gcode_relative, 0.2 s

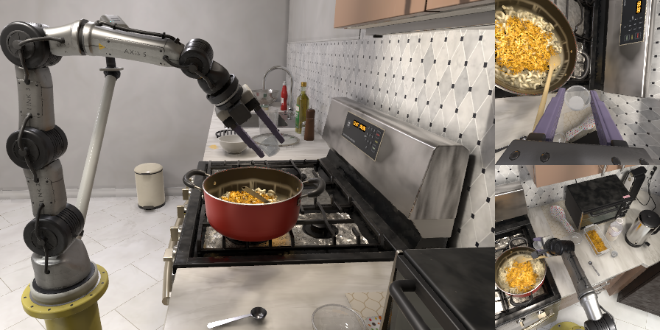R 460 45 1187, 60 26 -76, 79 -5 61, 43. Camera 371 -675 1386, 6 95 -32, 100 -6 0

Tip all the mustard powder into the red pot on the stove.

G91 G1 X12.3 Y-51.6 Z-7.1 A15.9 B8.4 C-8.4 S40.0
